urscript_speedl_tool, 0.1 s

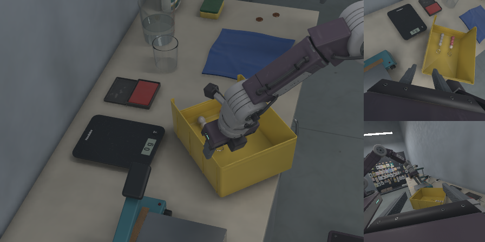R 293 895 1407, -60 7 -80, -80 -1 60, 110. L 49 1025 958, -17 91 38, 89 -2 45, 50. Camera 1209, -3 70 72, 100 4 0

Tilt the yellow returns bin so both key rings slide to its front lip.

speedl(in_tool([0.000, 0.000, 0.000, 0.00, 0.00, 0.00]), a=5) # right
rq_move(0) # right
speedl(in_tool([-0.002, 0.002, -0.074, 0.00, 0.00, 0.00]), a=5) # left
rq_move(139) # left
